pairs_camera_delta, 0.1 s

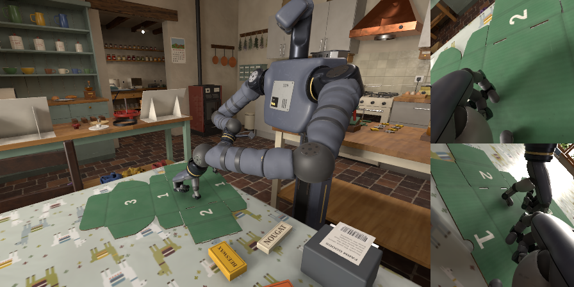R 23 125 930, -9 98 16, -55 9 -83, 33, tips 16 14 109, 15 80 110, 6 44 74, -10 40 66, -21 39 60. L -97 197 816, 1 95 31, 73 21 -66, 25, tips 16 -19 106, 17 -75 107, 6 -43 74, -10 -40 66, -21 -39 60. Base. Camera 433, -1 -95 -30

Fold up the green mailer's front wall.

R: position x=+0 y=+3 z=+1 grip=+1 thumb thumb_x=+0 thumb_y=+0 thumb_z=+0 index index_x=+0 index_y=+0 index_z=+0 middle middle_x=+0 middle_y=+0 middle_z=+0 ring ring_x=+0 ring_y=+0 ring_z=+0 little little_x=+1 little_y=+0 little_z=+0 | L: position x=+1 y=+9 z=+2 rotation rx=-0.2 ry=+0.1 rz=-0.1 grip=+1 thumb thumb_x=+0 thumb_y=+0 thumb_z=+0 index index_x=-1 index_y=-1 index_z=+0 middle middle_x=+0 middle_y=+0 middle_z=+0 little little_x=+0 little_y=+0 little_z=+0 | base forward=+0 left=+0 turn_left=+0.0
